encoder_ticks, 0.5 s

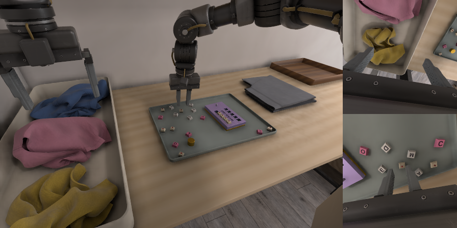R joints 97 45 -116 79 -70 9 162, 566 -430 53, 0 0 -100, 61 79 0, 27. L joints 120 -11 -116 69 -70 39 149, 550 -34 252, 0 0 -100, -36 -93 0, 110. Torso joints 686. Camera 192 21 423, 56 -58 -59, -71 -70 1
3147,2563,733,2946,1246,2146,3891,27,3416,1919,723,2837,1251,2492,3747,110,686

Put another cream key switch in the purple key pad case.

3132,2546,720,2922,1270,2148,3904,27,3412,1920,723,2839,1253,2488,3749,110,689
